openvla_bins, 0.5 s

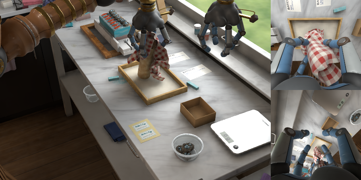R 315 -163 1341, 4 79 61, -99 12 -9, 68, tips 0 -44 179, 44 0 179, 0 43 179, -44 0 179. L 56 -178 1528, 3 79 61, 94 18 -28, 75, tips 0 47 179, 47 1 179, 0 -48 179, -47 -1 179. Base. Camera 965, -4 -79 -61

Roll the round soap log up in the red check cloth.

128 128 128 128 128 128 88 128 128 128 128 128 128 128 128 128 128 128 128 169 147 164 128 128 128 98 128 129 128 130 128 128 128 127 128 125 128 128 128 128 128
